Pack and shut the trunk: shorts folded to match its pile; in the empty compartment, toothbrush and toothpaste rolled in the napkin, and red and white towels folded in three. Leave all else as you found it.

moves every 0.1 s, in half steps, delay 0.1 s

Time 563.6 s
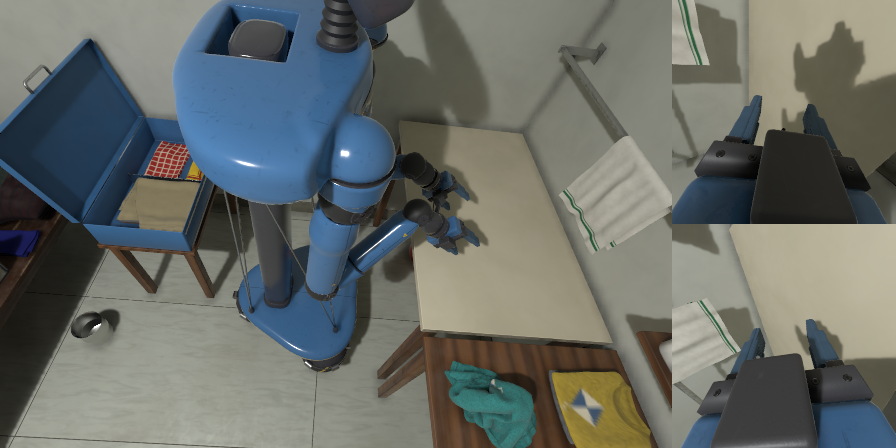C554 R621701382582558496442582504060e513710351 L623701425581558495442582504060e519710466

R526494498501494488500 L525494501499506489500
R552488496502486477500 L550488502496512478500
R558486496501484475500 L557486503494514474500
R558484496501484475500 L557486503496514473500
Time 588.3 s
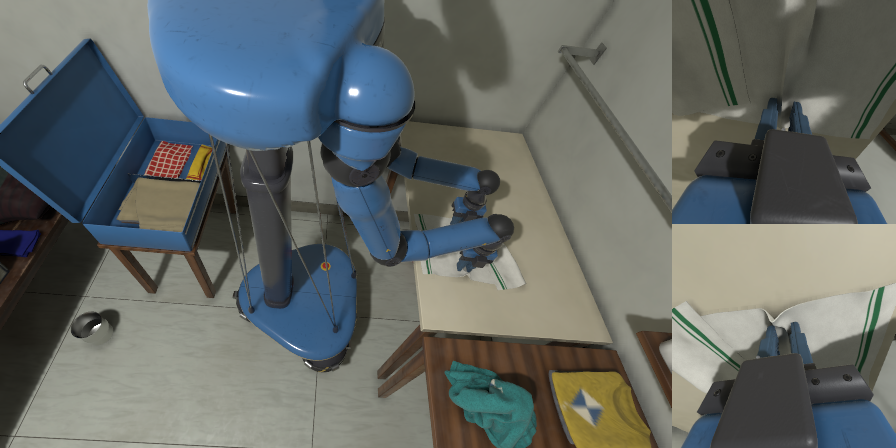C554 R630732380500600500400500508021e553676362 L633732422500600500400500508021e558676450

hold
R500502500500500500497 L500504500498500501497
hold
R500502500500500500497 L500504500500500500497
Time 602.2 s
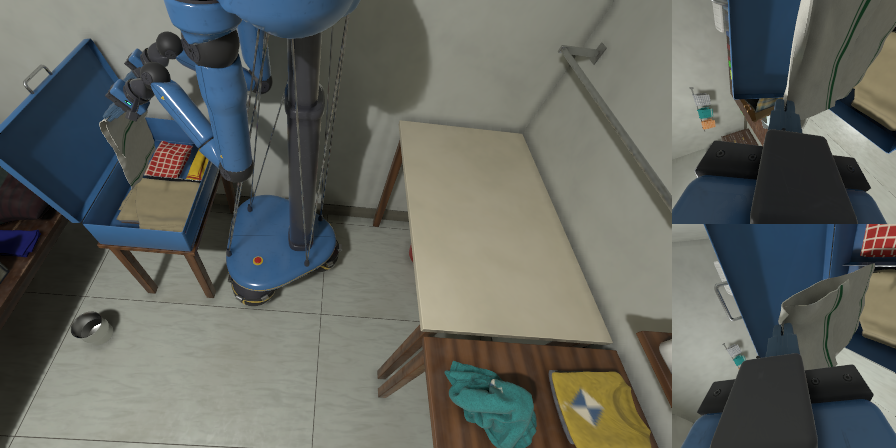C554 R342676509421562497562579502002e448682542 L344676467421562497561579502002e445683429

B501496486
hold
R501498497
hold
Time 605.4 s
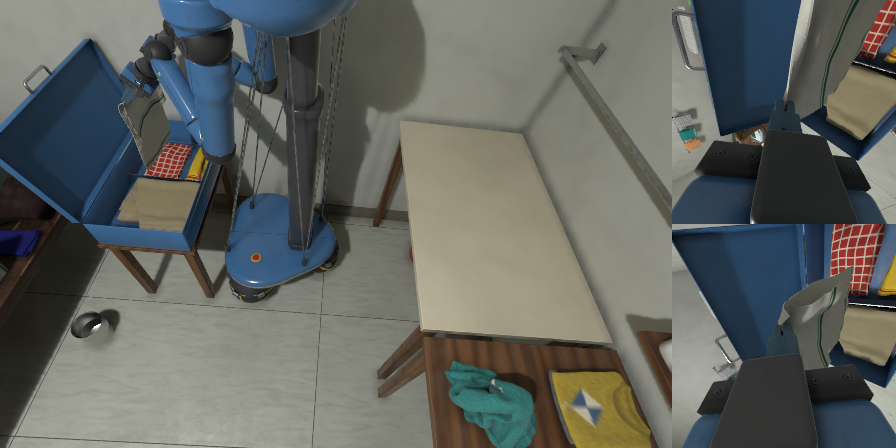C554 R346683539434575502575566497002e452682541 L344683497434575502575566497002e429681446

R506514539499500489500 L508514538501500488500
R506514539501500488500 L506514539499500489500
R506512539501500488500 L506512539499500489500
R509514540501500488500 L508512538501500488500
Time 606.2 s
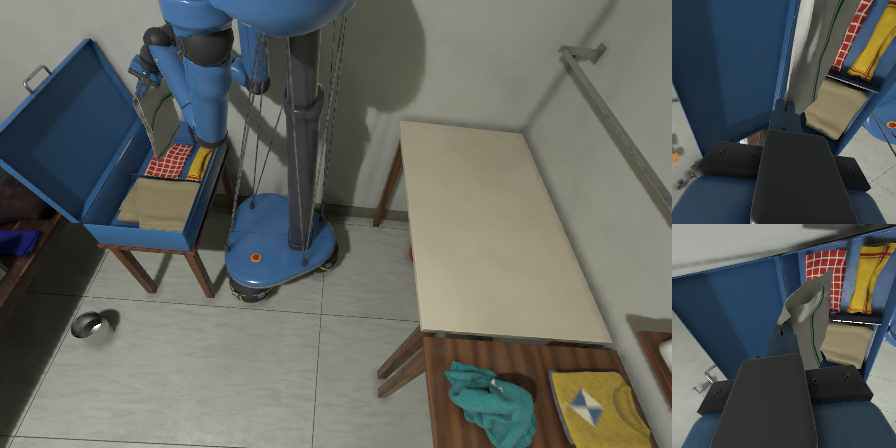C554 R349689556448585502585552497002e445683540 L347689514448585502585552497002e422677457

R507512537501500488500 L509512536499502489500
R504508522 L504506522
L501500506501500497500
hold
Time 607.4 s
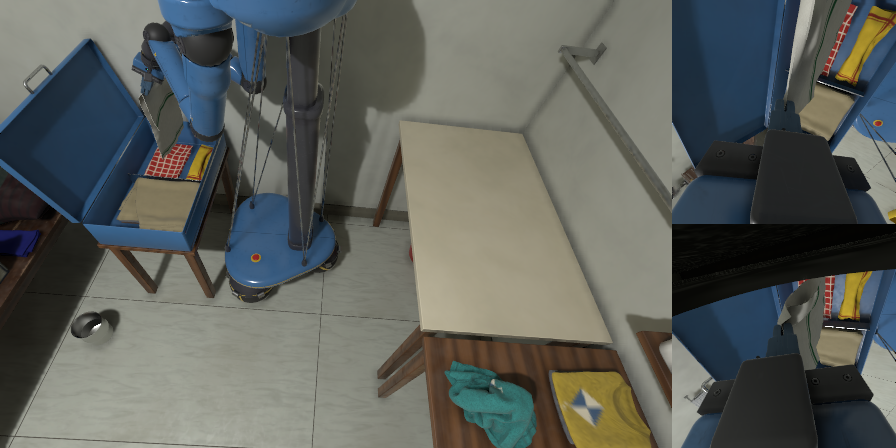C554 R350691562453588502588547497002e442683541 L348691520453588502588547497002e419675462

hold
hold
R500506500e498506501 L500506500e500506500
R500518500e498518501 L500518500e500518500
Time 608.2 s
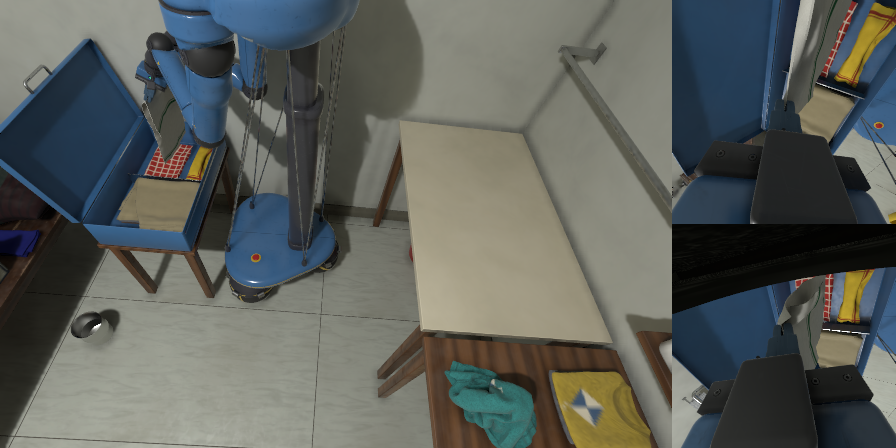C554 R350700562453588502588547497002e442689541 L348700520453588502588547497002e419681462

R500540500e498540501 L500540500e500540500
R501538502e498540501 L500540500e500540500
R501540502e498540501 L500540500e500540500
R500540500e498540501 L502538499e500540500
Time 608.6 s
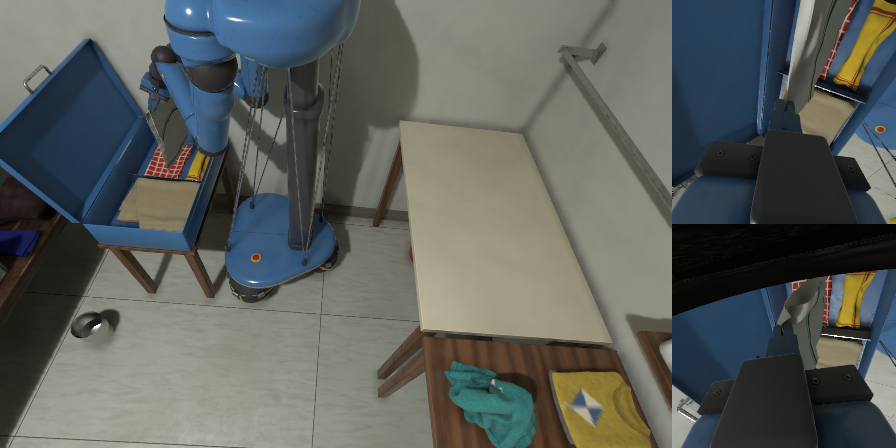C554 R350710562453588502588547497002e443698540 L348710520453588502588547497002e420691461

R500540500e498540501 L502538499e500540500
R500536500e496540502 L500536500e499540503
R500528500e490540503 L500528500e496538504
R500514500e490526503 L500514500e497524504
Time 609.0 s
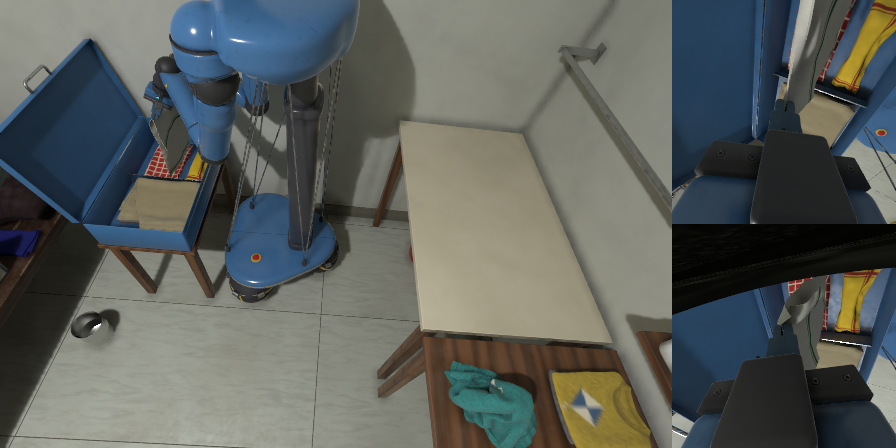C554 R350719562453588502588547497002e442710541 L348719520453588502588547497002e419702462

hold
hold
hold
hold
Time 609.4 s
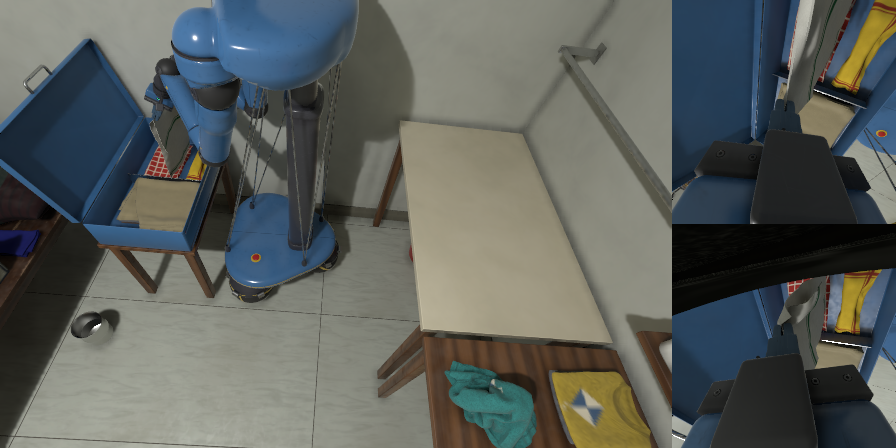C554 R350719562453588502588547497002e442711541 L348719520453588502588547497002e419703462

hold
hold
hold
hold
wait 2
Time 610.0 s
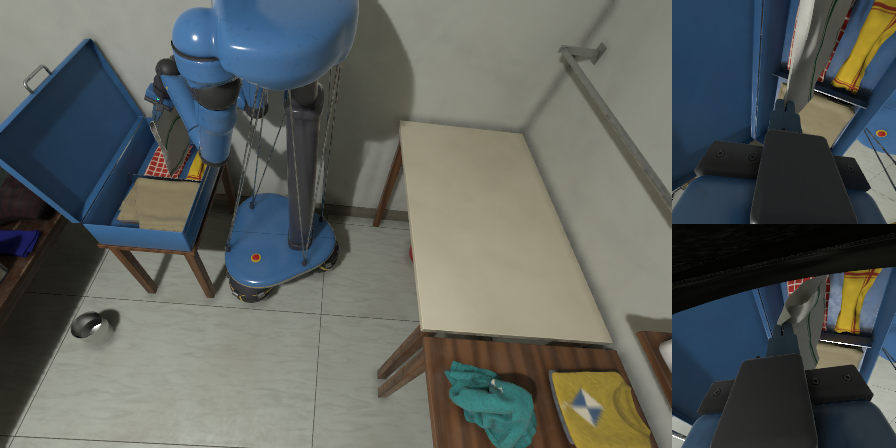C554 R350719562453588502588547497002e442711541 L348719520453588502588547497002e419703462

hold
R498506501499500498500 L496508497
R494514501 L494516496499500498500
R491518500501500497500 L492518497
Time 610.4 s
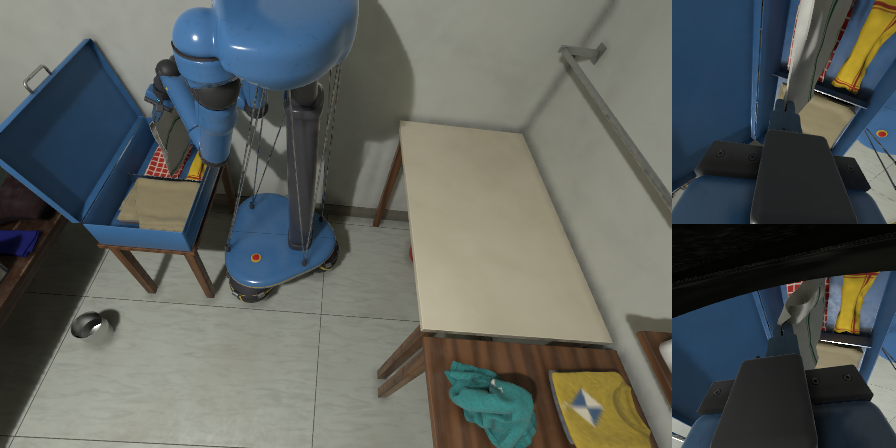C554 R350720562453588501588547497002e442711541 L348721520453588502588547497002e419703462

R491516500500500496500 L491518500499500498500
R488516499 L488518499498500496500
R482516500 L484514499
R480514501501500497500 L479514499501500497500
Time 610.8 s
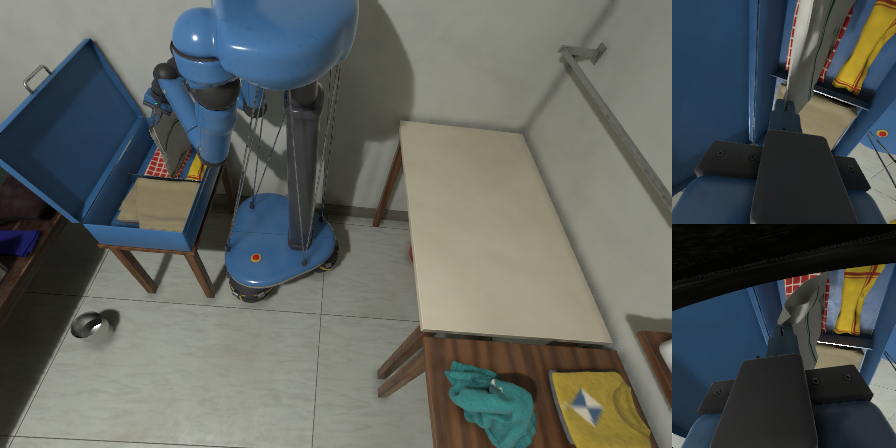C554 R346725562455590501589545497002e440711541 L345725520455589501589545496002e418703462

R481514503 L480516501
R480516501 L480516501499500498500
R479514502499502498500 L478514500499500498500
R479514502 L478512500
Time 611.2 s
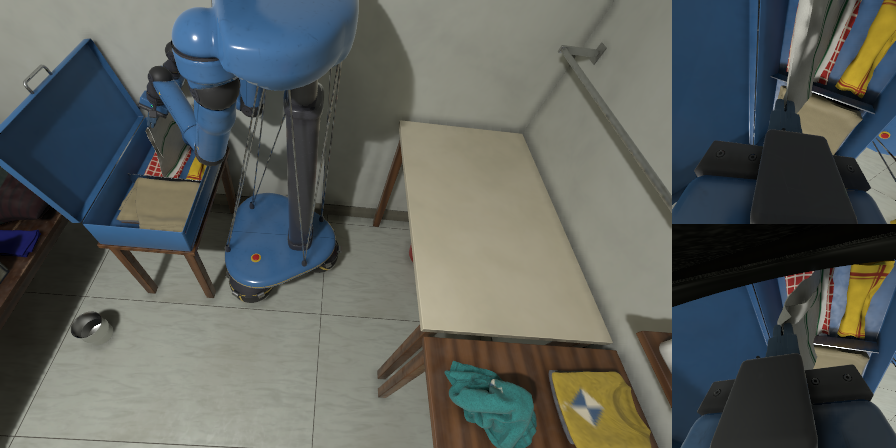C554 R342728562457590501590543496002e436710542 L340728520457590501590543496002e415702463

R476516501501500497500 L478516500501500497500
R473520500501500497500 L473522500
R471526501501500497500 L470526499501500497500
R470530504501500497500 L471530501500500496500
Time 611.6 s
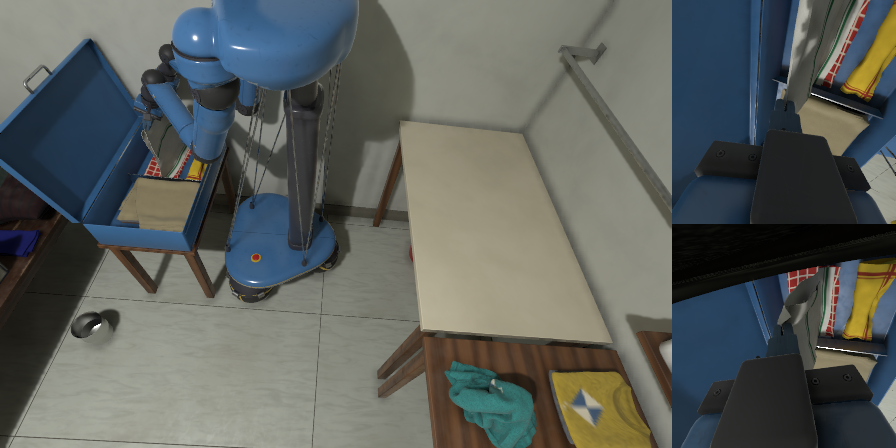C554 R336733562459591501591541496002e432710543 L334733520459591502591541497002e412700463

R470530502500500496500 L470530502
R471530501 L469528500499500498500
R470528502499500498500 L470530499498500496500
R471528501501500497500 L471530501500500496500
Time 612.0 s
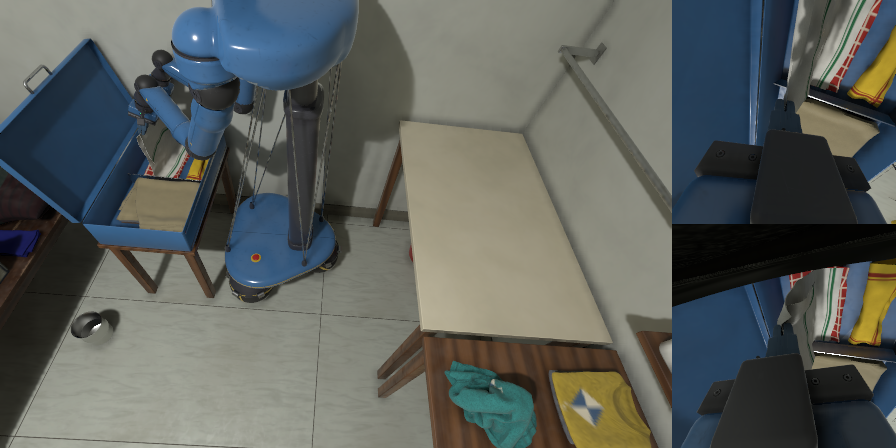C554 R329740563462592501592538496002e426709544 L327740520461592501592539496002e407698465

R470528502501500497500 L470528502
R472528503500500496500 L471528501501500497500
R474526502 L473526500500500496500
R476526501499500498500 L473524500
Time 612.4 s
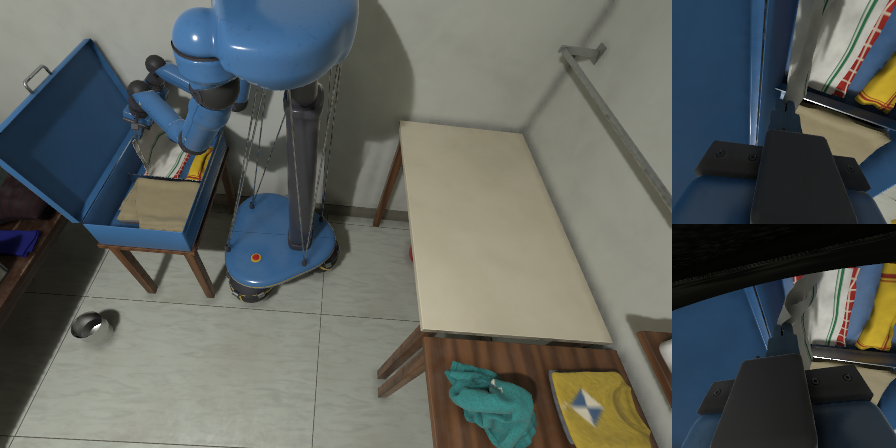C554 R323746563464593501593536497002e421708545 L322746521464593501593536497002e403695467

R476524501501500497500 L475524499499500498500
R474524502501500497500 L475524499501500497500
R474524502500500496500 L473526500500500496500
R474524502 L474526502
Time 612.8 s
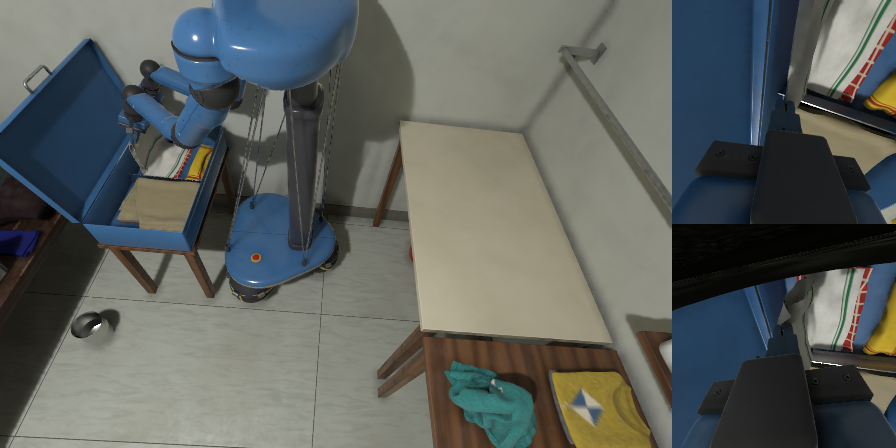C554 R317752563467594501594533497002e414706546 L315753521466594501594534497002e396690470

R474526502501500497500 L474524502498500496500
R474524502500500496500 L473524500500500496500
R478522500 L476522501
R487512500 L487514500
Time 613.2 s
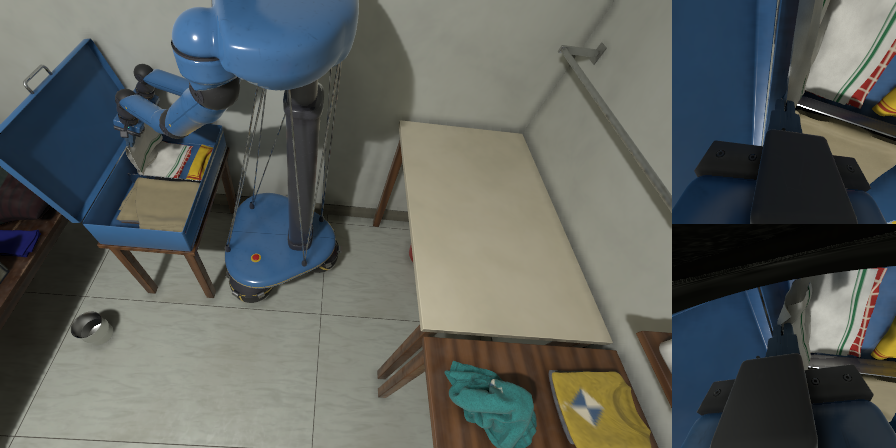C554 R311758563469595501595531497002e407703547 L309758521469595501595531497002e389682473

hold
R501498502
hold
R500500500
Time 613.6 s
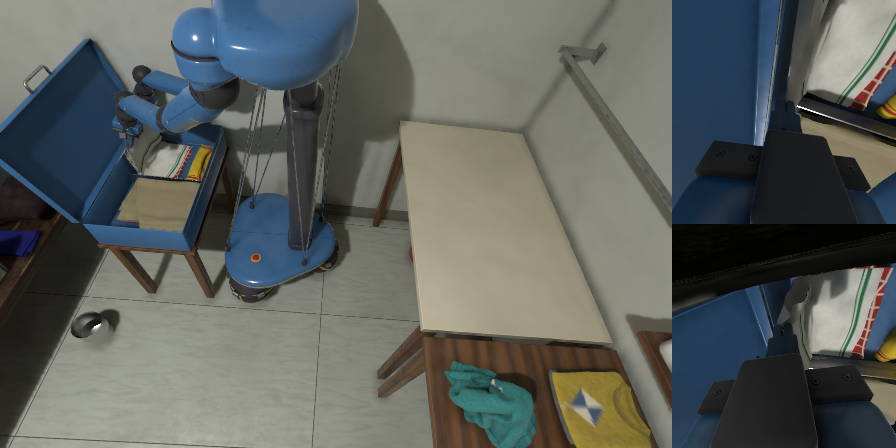C554 R310759563469595501595531497002e407703547 L309759521469595501595531496002e388681474

hold
hold
hold
hold
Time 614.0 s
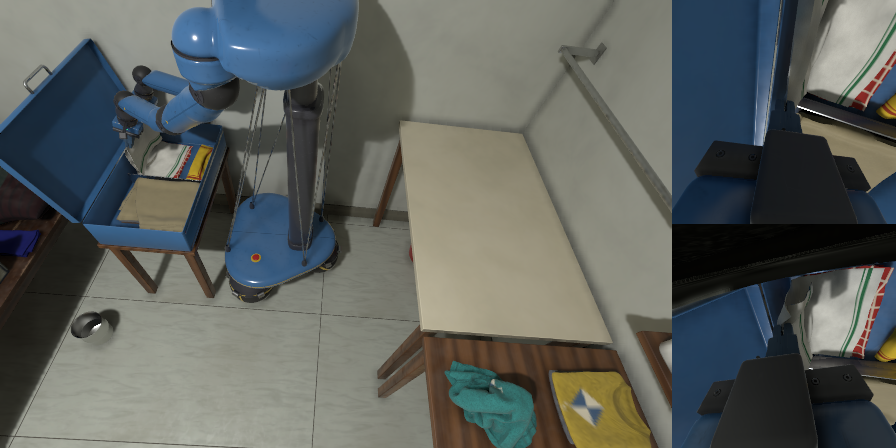C554 R310759563469595501595531497002e407703547 L309759521469595501595531496002e388681474

hold
hold
hold
hold
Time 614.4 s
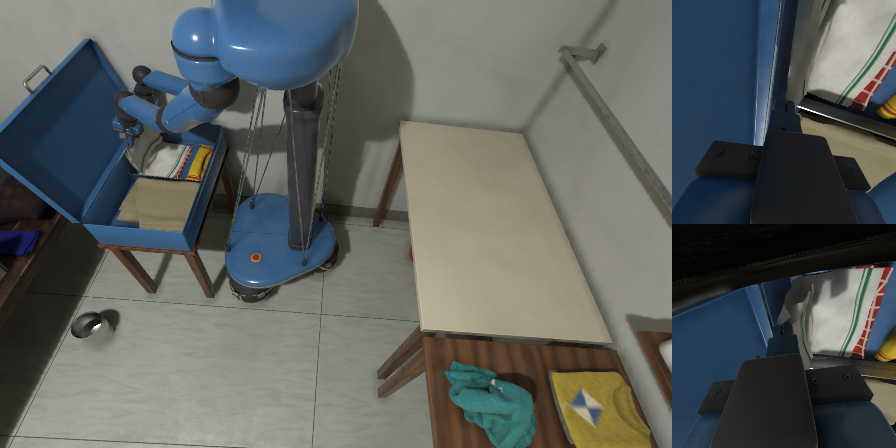C554 R310759563469595501595531497002e407703547 L309759521469595501595531496002e388681474

hold
hold
hold
hold
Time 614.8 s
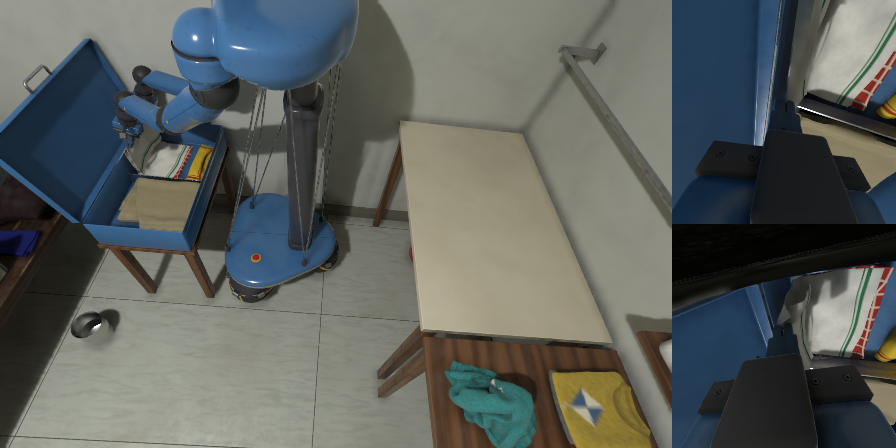C554 R310759563469595501595531497002e407703547 L309759521469595501595531496002e388681474

hold
hold
hold
R500506500 L500506500
R500514500 L499512498
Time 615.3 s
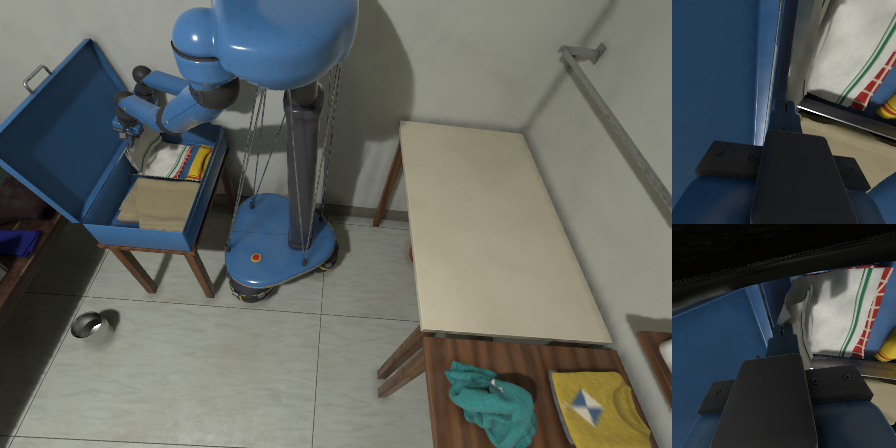C554 R310759563469595501595531497002e407703547 L309760521469595501595531496002e388681474

R498516501 L497512499
R498516501 L498512501
R498516501 L500512500
R500518500 L500514500
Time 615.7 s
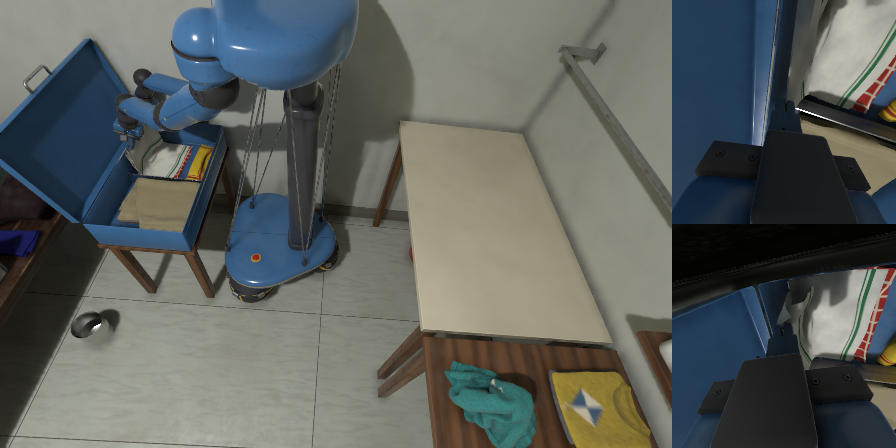C554 R310763563469595501595531497002e406703548 L308763521469595501595531496002e386678475

R503514501 L502512499
R507512501 L504512500
R509512500501502502500 L508514498501500502500
R509514500 L510512497499500503500
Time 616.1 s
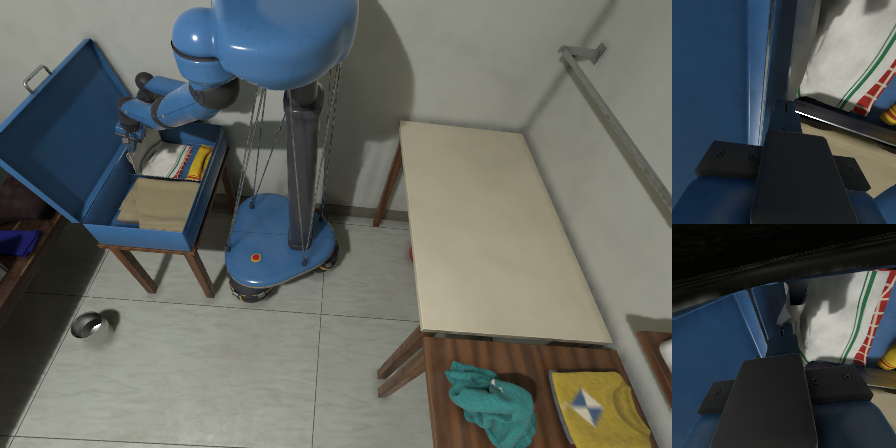C554 R311766563469595501595531496002e408703547 L309766521468595501595532497002e386678476

R515514499500500504500 L517514498499500503500
R524514499 L524514499500500504500
R529514499500500504500 L529516499500500504500
R529514499501500506500 L529514499500500504500
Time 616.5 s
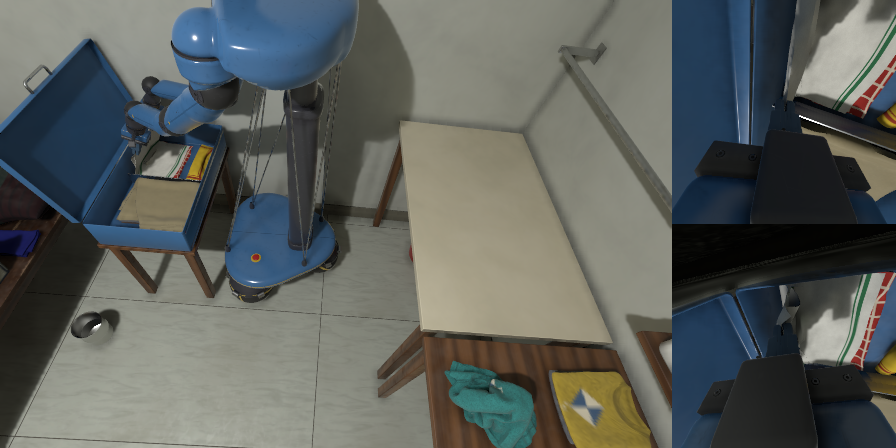C554 R315770563466594501594534496002e414706547 L314769521465594501594535496002e392684473

R531518500501500506500 L530518498501500506500
R531522500502500508500 L532526497500500509500
R531522500500500509500 L532528497500500509500
R533522499500500509500 L530526498500500509500
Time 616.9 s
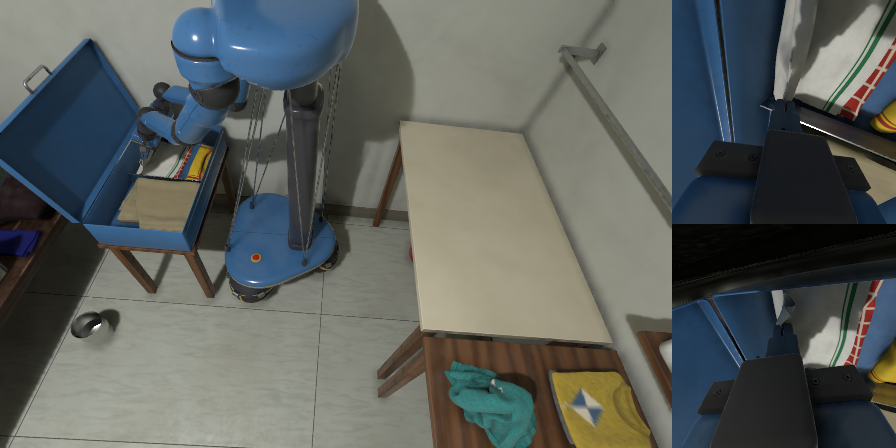C554 R322774563460592501592540496002e423708545 L321774521460592501592540497002e400692470

R530522498502500508500 L529524499500500509500
R529522499501500506500 L526522498501500506500
R527520500501500506500 L524520499500500504500
R527520500501500506500 L523520497498500505500
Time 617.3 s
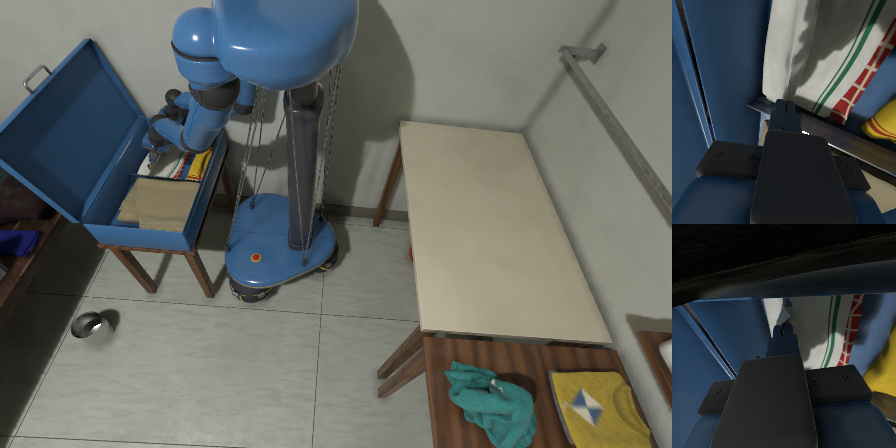C554 R329779563455589502589545497002e431710543 L327779521455589501589545497002e405696468

R527522500500500504500 L523520497501500506500
R526520498500500504500 L524522499501500506500
R527520500501500506500 L524522499500500504500
R527520500501500506500 L523520497500500504500
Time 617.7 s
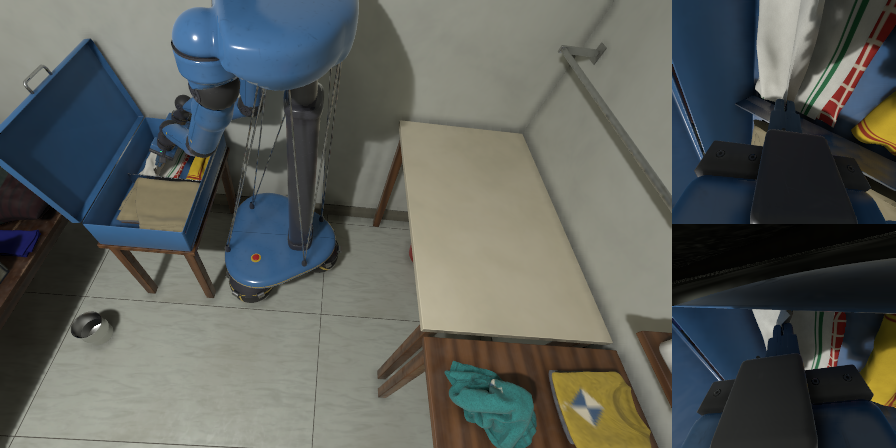C554 R334783562452588502588548497002e436710542 L331784520452588502587548497002e409698467

R524518499501500506500 L521518498501500506500
R522516500501502506500 L520516499499500507500
R520516499501500506500 L521516498499500507500
R520514499501500506500 L521514498501500506500
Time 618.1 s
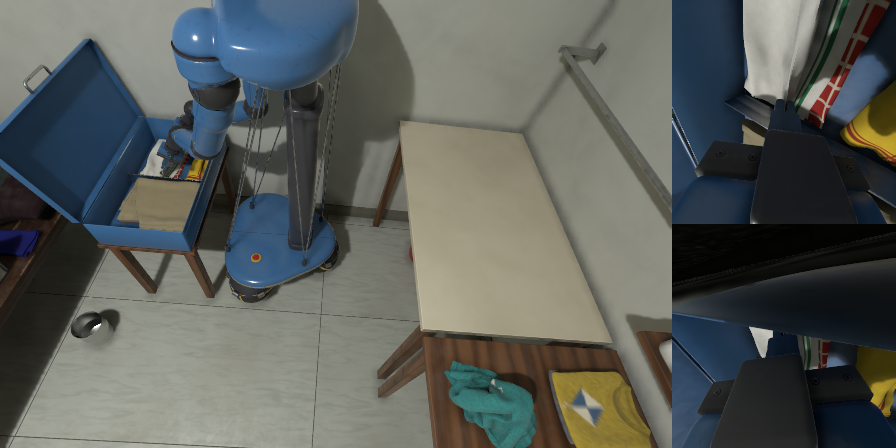C554 R340788562448585502585552497002e443711540 L337788520447585502585553497002e413700466

R521514501499500507500 L520514499501500506500
R521514501 L518514500500500504500
R518514500500500504500 L517514498500500504500
R513512498 L514514497
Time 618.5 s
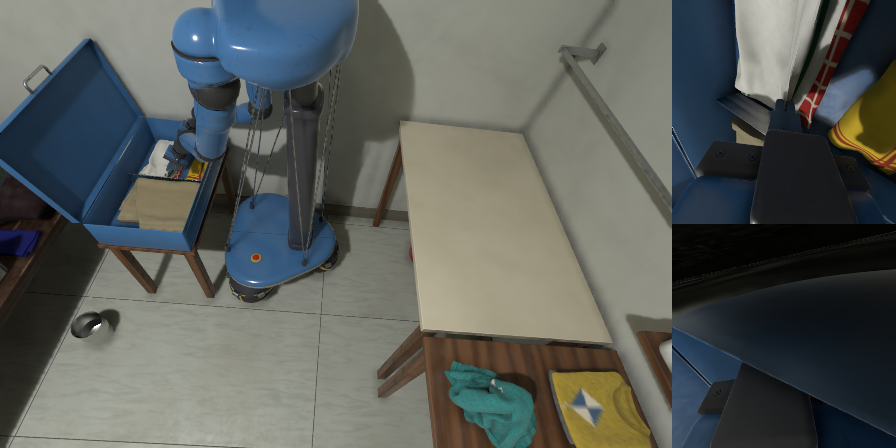C554 R344791562444583501583556497002e447711539 L341791520444583502583556497002e416701465

R513512498501500502500 L513512498499500503500
R512512501 L511510499
hold
R503502501
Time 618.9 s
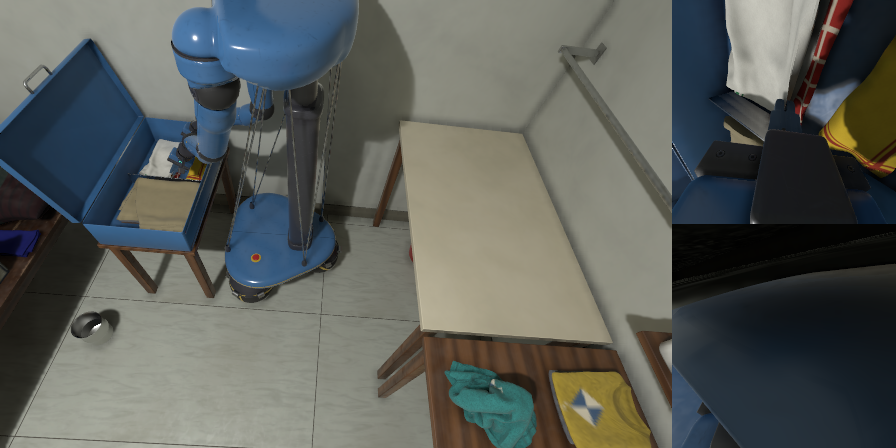C554 R346794562443582502582557497002e448710539 L343794520443582502582557497002e417701466

L500500500
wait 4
L502498499
hold
hold
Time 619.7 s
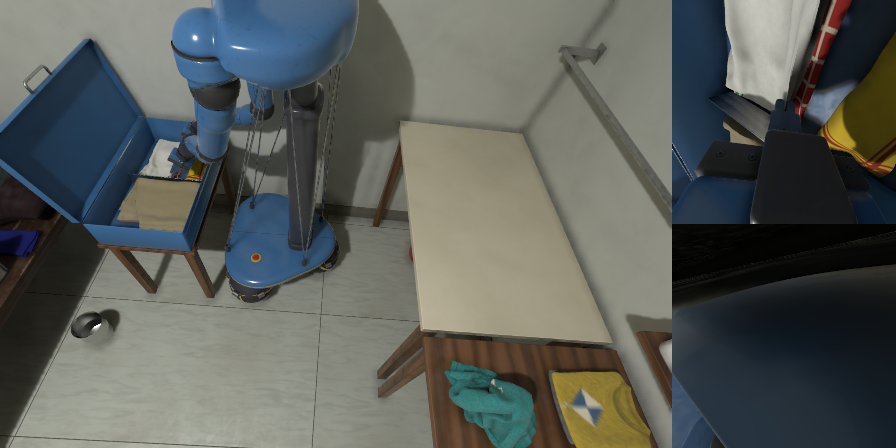C554 R346794562443582502582557497002e448710539 L343794520443582502582557497002e417701465

hold
R500498500501500502512 L499498498500500500512
hold
hold
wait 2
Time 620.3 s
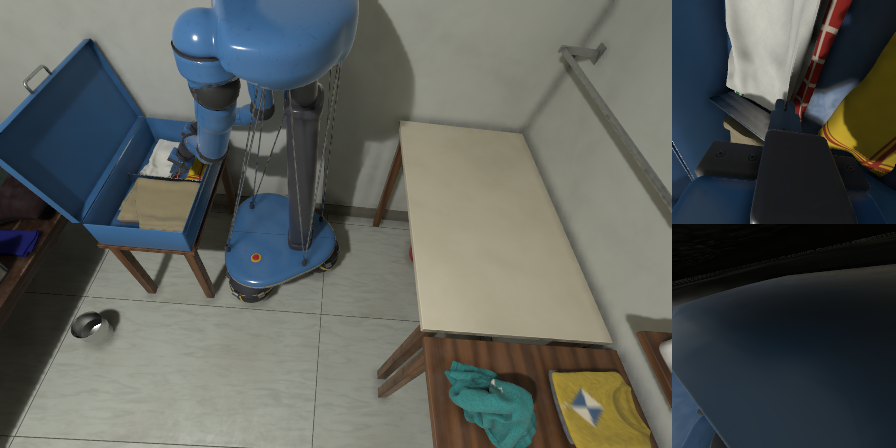C554 R346794562443582502582557497002e448710539 L343793520443582502582557497002e417701465

hold
R500500500 L501500502
hold
hold
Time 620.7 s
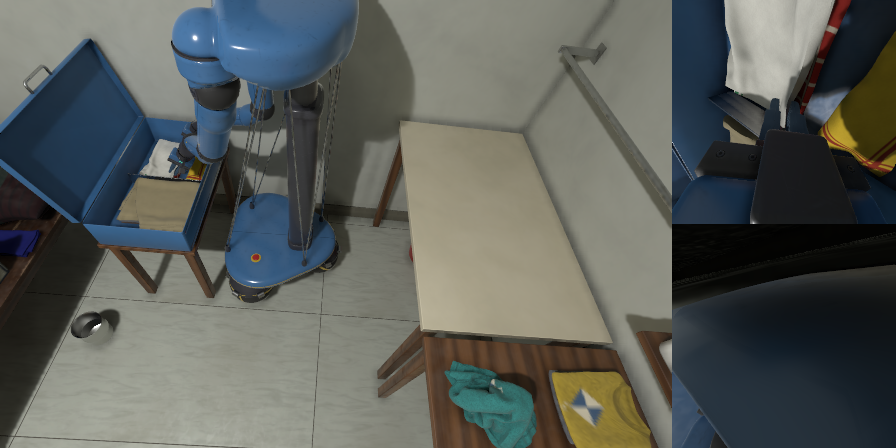C554 R346794562443582502582557497014e448710539 L343794520443582502582557497014e417701465

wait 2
R504498500 L504498500
R509498500 L508498498
R511498499 L511498499
R511496499 L511496499
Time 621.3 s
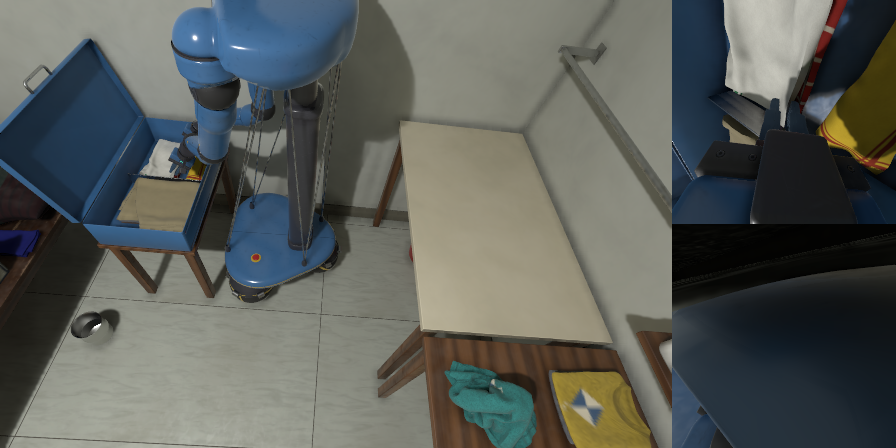C554 R348793562443582502582557497014e450710538 L345793520443582502582557497014e418702464

R511494499 L511494499
R511492499 L512492501
R512492501 L513492500
R513490500 L513490498
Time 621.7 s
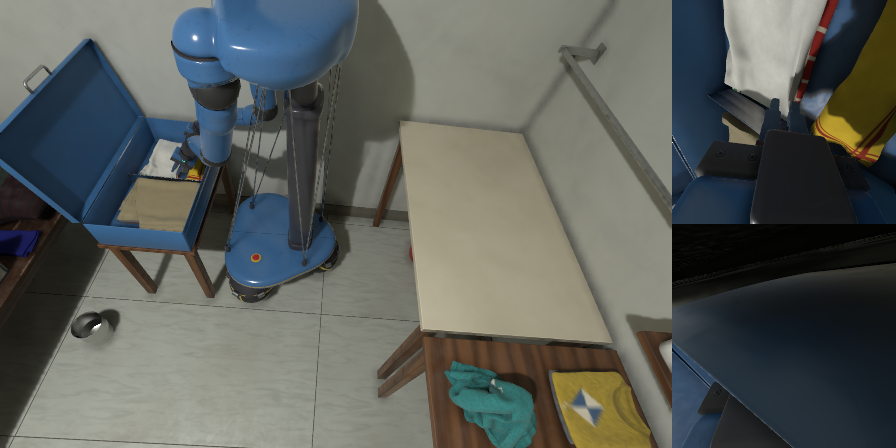C554 R350792562443582502582557497014e452710537 L347792520443582502582557497014e420703463

R511484499499500498500 L509484500
R506478499500500496500 L506480499501498497500
R504476500500500496500 L506476499500498496500
R504474500500500496500 L504472500500500496500
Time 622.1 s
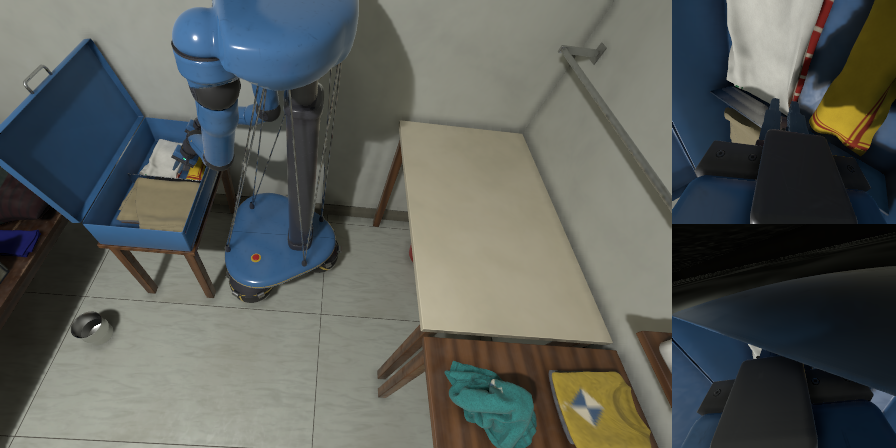C554 R352787562445583502583555497014e455710536 L349787520444583502583556497014e423705459

R502460499499500494500 L500460500499502494500
R497442499498500492500 L496442500498500492500
R493432499500500491500 L493432499500500491500
R491432500500500491500 L493432499500500491500
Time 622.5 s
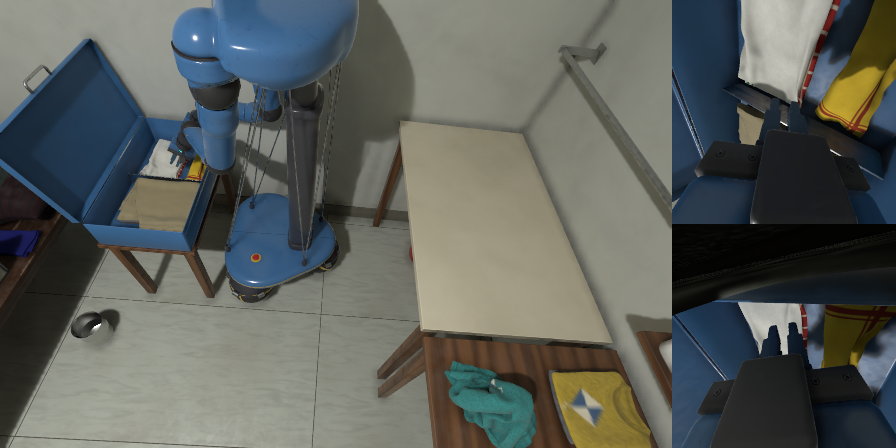C554 R352776562450586501586550497014e456710536 L349775520449586502586551497014e424706456

R492432502500500491500 L494434501500500491500
R494432501500500491500 L492432502500500491500
R493432499500500491500 L491432500497500490500
R491436500500500491500 L494436501498500492500
